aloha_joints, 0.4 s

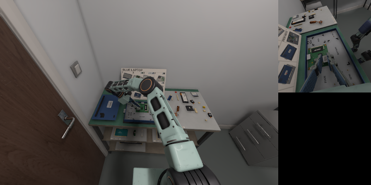R joints -11 80 51 62 -78 101 -25, 550 169 76, -2 -68 -74, -100 2 1, 19. Torso joints 411. Base. Head 2 43. Camera 3 138 752, 73 3 -68, 3 -100 0
[-0.191, 1.390, 0.884, 1.079, -1.354, 1.764, -0.438, 0.13, 0.411, 0.000, 0.000, 0.000, 0.035, 0.751]

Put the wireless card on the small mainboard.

[-0.190, 1.398, 0.878, 1.082, -1.359, 1.749, -0.434, 0.11, 0.411, 0.000, 0.000, 0.000, 0.037, 0.751]
